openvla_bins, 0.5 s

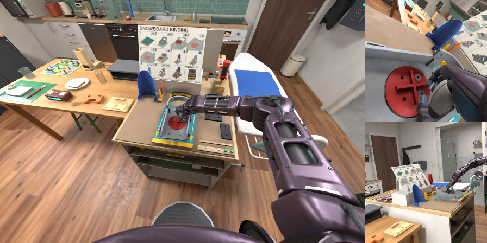R -10 -16 693, 1 64 77, -58 -62 52, 10, tips 14 23 91, 14 55 92, 6 37 62, -8 34 53, -17 32 49. Base. Head 2 51. Camera 575, 0 -63 -77

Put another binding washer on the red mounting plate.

154 105 85 123 146 140 52 128 125 128 128 132 128 128 128 128 128 128 129 128 129 130 128 128 128 128 128
